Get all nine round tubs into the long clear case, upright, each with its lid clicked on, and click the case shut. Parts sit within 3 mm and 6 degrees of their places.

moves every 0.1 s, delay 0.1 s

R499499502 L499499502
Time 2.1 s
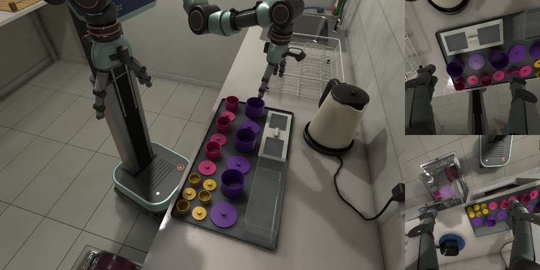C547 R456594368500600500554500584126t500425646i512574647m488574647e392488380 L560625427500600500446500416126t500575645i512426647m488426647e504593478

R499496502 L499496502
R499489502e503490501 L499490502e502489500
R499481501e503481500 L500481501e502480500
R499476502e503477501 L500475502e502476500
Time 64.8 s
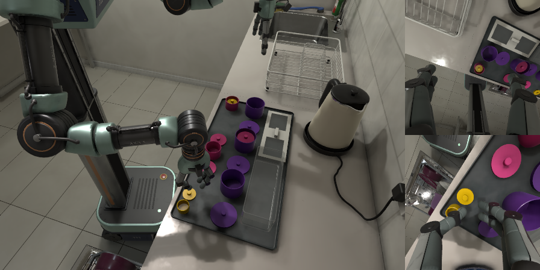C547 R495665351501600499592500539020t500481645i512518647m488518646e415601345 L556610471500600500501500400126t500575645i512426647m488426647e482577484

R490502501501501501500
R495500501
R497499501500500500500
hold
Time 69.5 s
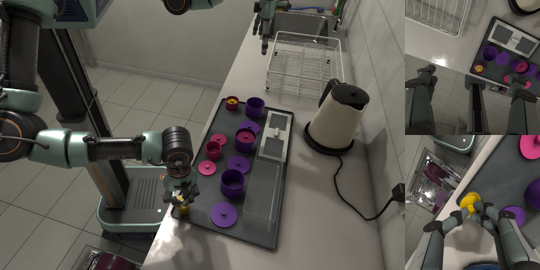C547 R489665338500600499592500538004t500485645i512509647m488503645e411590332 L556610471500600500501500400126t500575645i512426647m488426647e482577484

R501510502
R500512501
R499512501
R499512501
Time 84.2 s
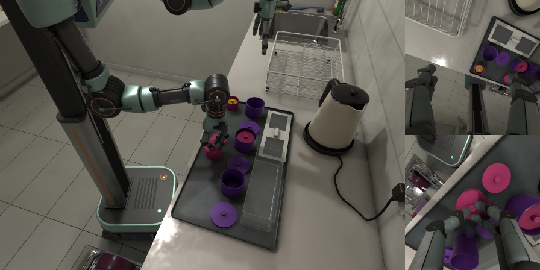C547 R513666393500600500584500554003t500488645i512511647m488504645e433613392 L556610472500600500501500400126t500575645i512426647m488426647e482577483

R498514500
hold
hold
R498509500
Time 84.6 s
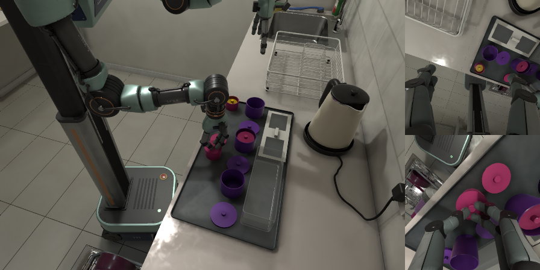C547 R513667393501600500584499554003t500487645i512511646m488504645e434613392 L555610472500600500501500400126t500575645i512426647m488426647e482577484

R498504500
R498501500
R498499500
R498499500
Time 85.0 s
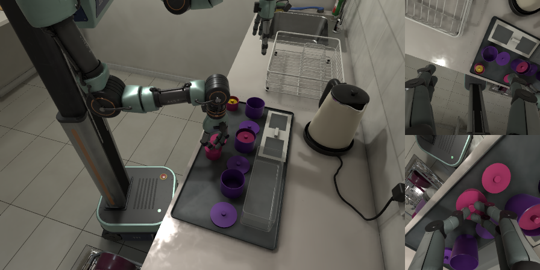C547 R513666393500600500584500554003t500487645i512511647m488504645e434613392 L557610472500600500501500400126t500575645i512426647m488426647e482577484

hold
hold
hold
R499495500
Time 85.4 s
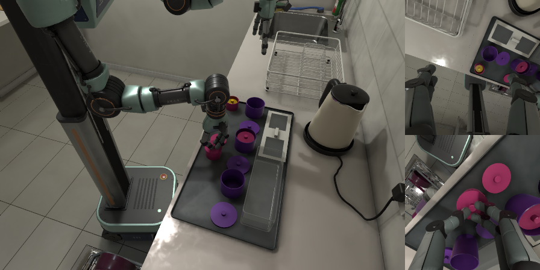C547 R513666393500600500584500554003t500488645i512511647m488504645e433613392 L556610472500600500501500400126t500575645i512426647m488426647e482577483

R500489498
R502481493
R505476486
R509473476
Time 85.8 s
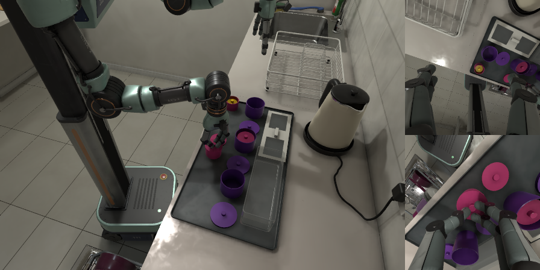C547 R514661390500600500584500554003t500488645i512511647m488504645e435612388 L556610472500600500501500400126t500575645i512426647m488426647e482577483

R511473468
R514476462
R515481459
R515487459
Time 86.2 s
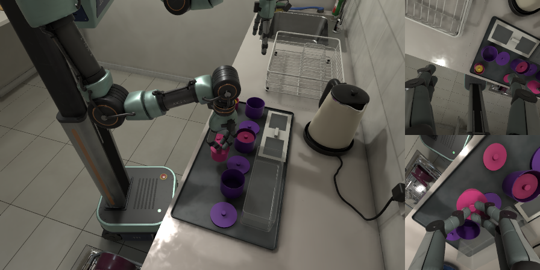C547 R520650376500600500584500554003t500488645i512511647m488504645e443609372 L556610471500600500501500400126t500575645i512426647m488426647e482577483

R514492462499500500500
R511497470
R509500476
R505501485
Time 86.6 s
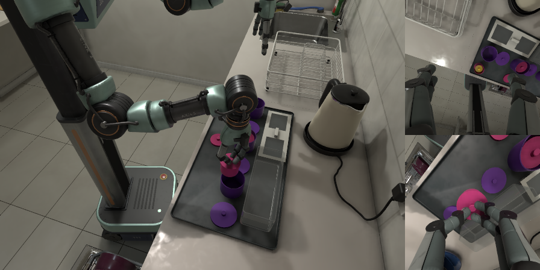C547 R526648360500600500584501554003t500488645i512511647m488504645e448604361 L556610471500600500501500400126t500575645i512426647m488426647e482577483

R503500492
R500500497
hold
hold
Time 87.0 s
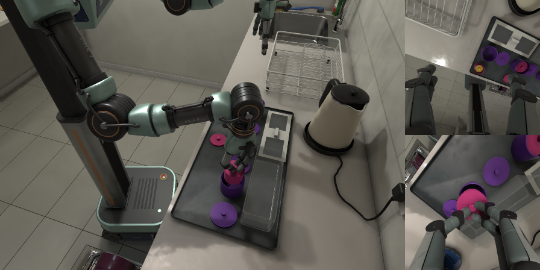C547 R527649356500600500584500554003t500488645i512511647m488504645e448603360 L556610471500600500501500400126t500575645i512426647m488426647e482577483

R499499501
hold
R499501501
R499504501501500499500
R498508501502500499500
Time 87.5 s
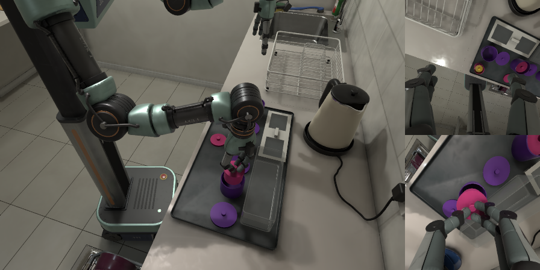C547 R527650356500600500584500554003t500488645i512511647m488504645e448603360 L556610471500600500501500400126t500575645i512426647m488426647e482577483

R498512500503500498500
R499517500
R499520500
R498519501
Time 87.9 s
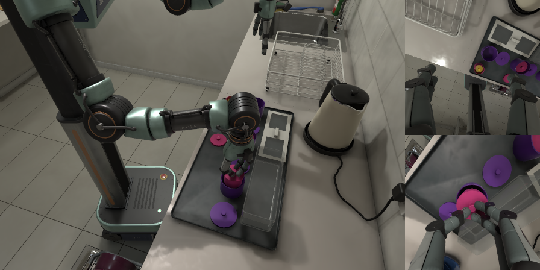C547 R527655356502600503584497554003t500488645i512511647m488504645e447603359 L556610471500600500501500400126t500575645i512426647m488426647e482577483

R498516502
R499513502
R499510501
R499506500
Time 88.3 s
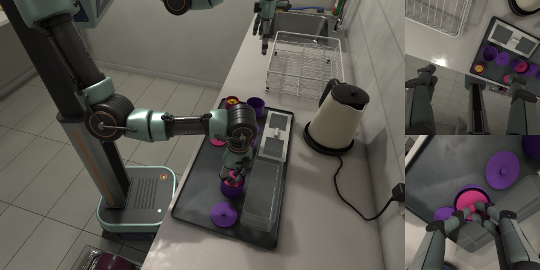C547 R527664356502600503584497554003t500488645i512511647m488504645e446604362 L556610471500600500501500400126t500575645i512426647m488426647e482577483

R499503501
hold
hold
R499498501t500504499i500493497
Rt500501499i500498499
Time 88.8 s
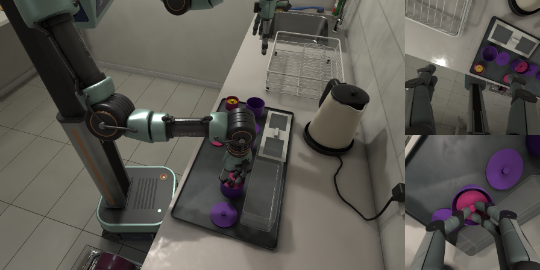C547 R527665356502600503584497554003t500488645i512511647m488504645e446605362 L556610471500600500501500400126t500575645i512426647m488426647e482577483

R499497501t500499500i500501500m500501500
Rt500498500i500502500m500503500
R498495500t500497500i500503500m500504500
R498490500t500496500i500504500m500505501
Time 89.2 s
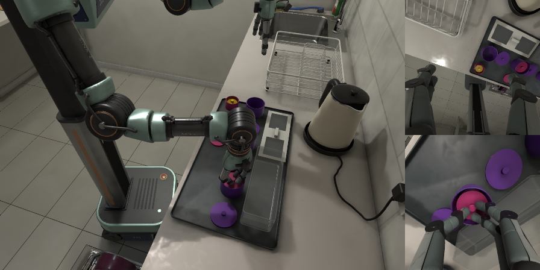C547 R527665356502600503584497554006t500486645i512513648m488505645e446605362 L556610471500600500501500400126t500575645i512426647m488426647e482577483

R498484498499499501500t500495500i500506499m500510501
R497481495497496502500i500504499m500510501
R495484489497491501500m500508501
R494491484499486501500m500505501
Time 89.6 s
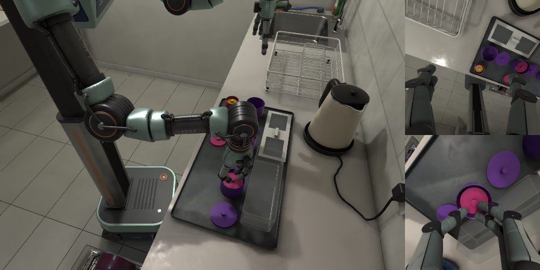C547 R527658354501600500582499558018t500481646i512518647m488514646e446603359 L556610471500600500501500400126t500575645i512426647m488426647e482577483

R493498483500484501500
R493502483500483500500
R493505484500482500500
R494506486500482500500
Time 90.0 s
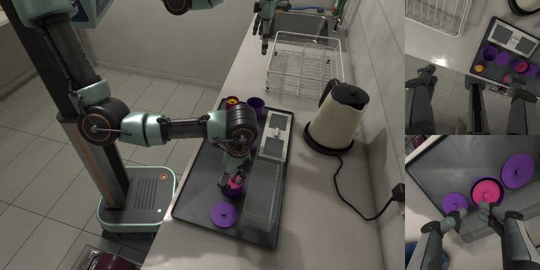C547 R524658346500600500565500576020t500481645i512518647m488517646e444602353 L556610471500600500501500400126t500575645i512426647m488426647e482577483

R494507485500482500500
R494508485500483499500
R493509484500484500500
R493510484500486500500
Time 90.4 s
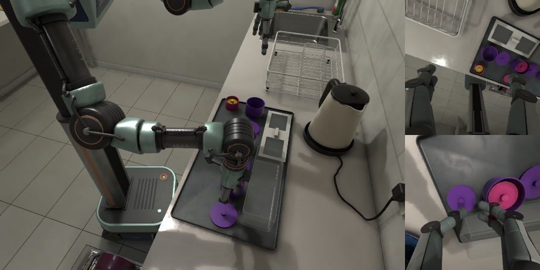C547 R522662339500600500543500591020t500481645i512518647m488517646e442600349 L556610471500600500501500400126t500575645i512426647m488426647e482577483

R495508488500490499500
R496505492499494500500
hold
hold
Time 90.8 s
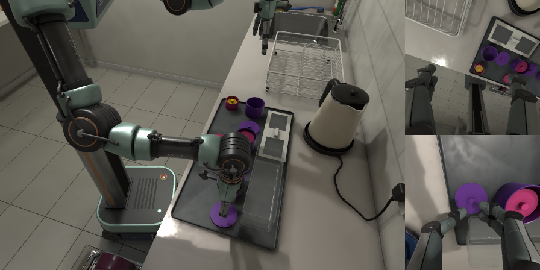C547 R520666334500600500530500595020t500481645i512518647m488517646e442599348 L556610471500600500501500400126t500575645i512426647m488426647e482577483

hold
hold
R498502501
R498506500
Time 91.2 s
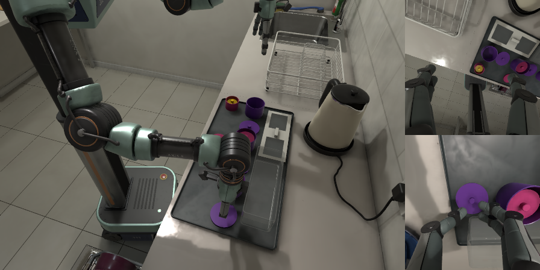C547 R520666334500600500530500595020t500481645i512518647m488517646e442599348 L556610471500600500501500400126t500575645i512426647m488426647e482577483

R499512501
R500515501
R499515501
R498512501
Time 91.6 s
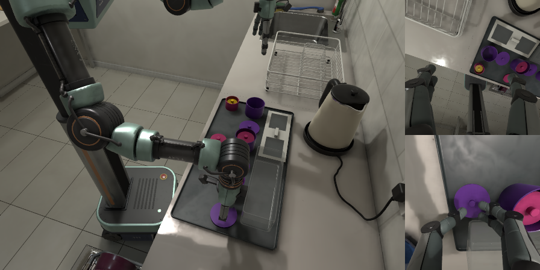C547 R520672334500600500530500595020t500481645i512518647m488517646e443600350 L556610471500600500501500400126t500575645i512426647m488426647e482577483

R498508501
R499504501
hold
hold
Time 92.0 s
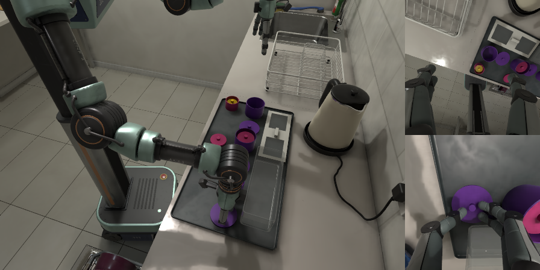C547 R520675334500600500530500595020t500481645i512518646m488517646e444601351 L556610471500600500501500400126t500575645i512426647m488426647e482577483

hold
Rt500505500i500495500m500496500
hold
R499500500t500505500m500495500
Rt500505500i500495500m500495500
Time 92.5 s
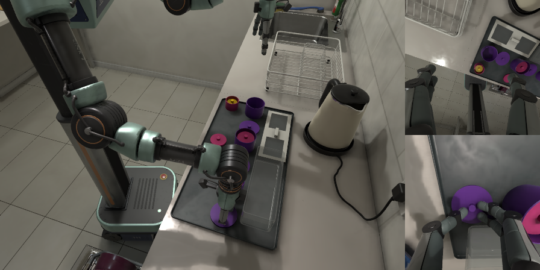C547 R520675334500600500530501595013t500485645i512515647m488515646e444601351 L556610471500600500501500400126t500575645i512426647m488426647e482577483

Rt500505500i500495500m500495500
Rt500505500i500500499m500495500
Rt500500499i500501500m500495500
Rm500495500
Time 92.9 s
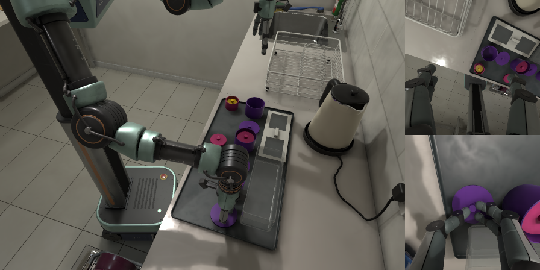C547 R520675334500600500530501595007t500488646i512513647m488510647e444601351 L556610471500600500501500400126t500575645i512426647m488426647e482577483

Rt500501500i500499500m500500499
Rt500506498i500497499m500500499
Rt500509497i500496498m500497498
Rt500510496i500493497m500495498
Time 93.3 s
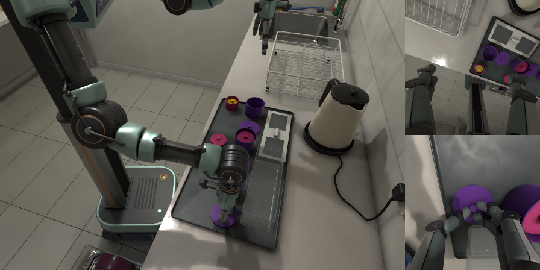C547 R520675334500600500530501595005t500489645i512514646m488507646e444601351 L556610471500600500501500400126t500575645i512426647m488426647e482577483

R499497502t500508497i500493498
R498492502
R499483501t500506498i500492498
R499475502i500491497
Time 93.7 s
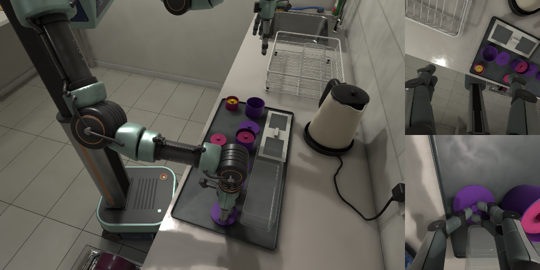C547 R520673334500600500530500595000t500492644i512515647m488503644e443600350 L556610471500600500501500400126t500575645i512426647m488426647e482577483

R500469505
R501465509
R503469515
R506476521
